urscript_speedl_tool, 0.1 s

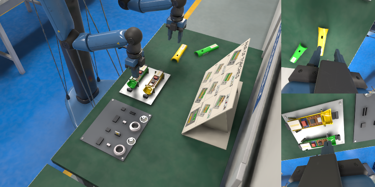R -43 853 863, 0 100 0, -49 0 -87, 1. L 168 839 1122, 0 100 0, -88 0 48, 46. Base. Camera 940, -2 75 66, 100 2 0

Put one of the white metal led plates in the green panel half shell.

speedl(in_tool([-0.049, 0.006, 0.034, -0.02, 0.63, 0.00]), a=5) # right
rq_move(255) # right
speedl(in_tool([0.000, 0.000, 0.000, 0.00, 0.00, 0.00]), a=5) # left
rq_move(131) # left
set_base([0.000, 0.000, 0.00])
